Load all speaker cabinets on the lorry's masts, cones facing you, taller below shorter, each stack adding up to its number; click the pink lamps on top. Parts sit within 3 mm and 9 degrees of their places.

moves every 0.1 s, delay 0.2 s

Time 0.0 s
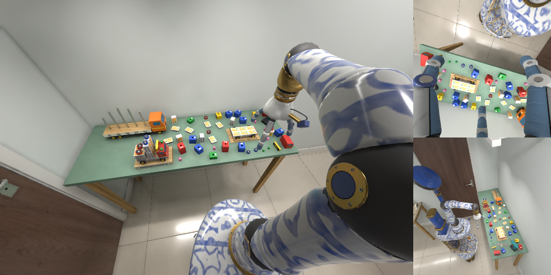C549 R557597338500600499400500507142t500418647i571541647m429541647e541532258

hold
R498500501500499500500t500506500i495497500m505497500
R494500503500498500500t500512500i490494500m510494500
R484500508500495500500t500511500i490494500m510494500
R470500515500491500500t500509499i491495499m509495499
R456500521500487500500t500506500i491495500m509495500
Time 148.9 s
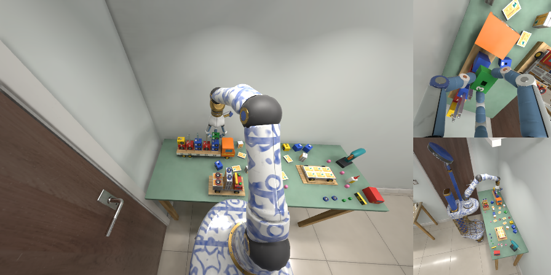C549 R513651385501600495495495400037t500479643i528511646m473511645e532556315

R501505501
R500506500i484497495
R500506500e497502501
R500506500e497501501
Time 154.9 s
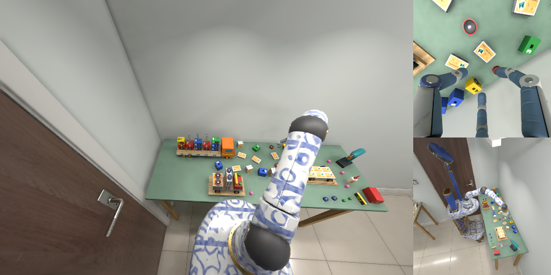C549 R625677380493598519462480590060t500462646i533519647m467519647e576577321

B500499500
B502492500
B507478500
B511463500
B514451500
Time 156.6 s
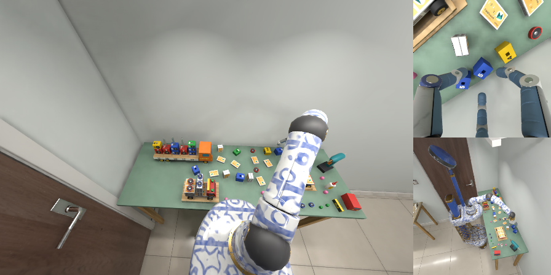C549 R625677380493598519462480590060t500462646i533519647m467519647e575577320

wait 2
R500501501
R501503503
R501508506
R501513508500501500500
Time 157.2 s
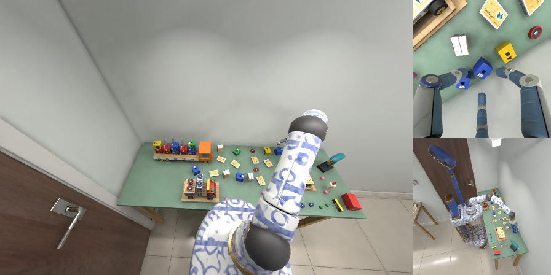C549 R625677380493598519462480590060t500462646i533519647m467519647e576577321

R501516507
R501518505
R500519502
R500519500
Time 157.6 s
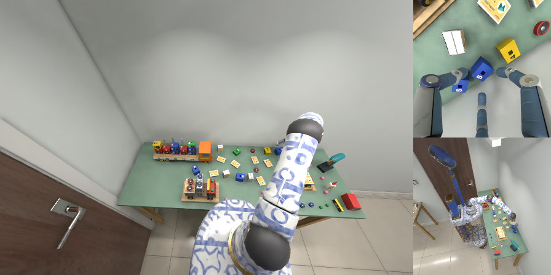C549 R625683383493598519463480591060t500462646i533519647m467519647e577582323

R500517500
R500515500t500502500i497499500m503499500
R500509500t500508500i492496500m507496500
R500504500t500511500i489494500m511494500
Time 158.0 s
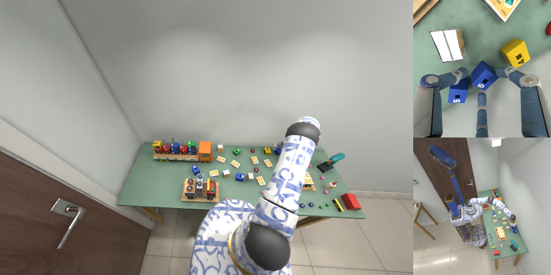C549 R625690384493598519463480591060t500462646i533519647m467519647e578587324

R500502500t500511500i490494500m511494500
Rt500499500i497499499m502499499
Rt500500499i492496497m507497497
Rt500504497i486493493m514494494
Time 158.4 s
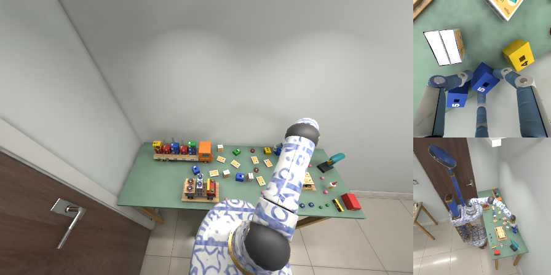C549 R625692384493598519463480591045t500472646i528515648m471515648e579588325

Rt500510496i482491492m518492493
Ri483493493
Rt500504499
R500497500t500502499
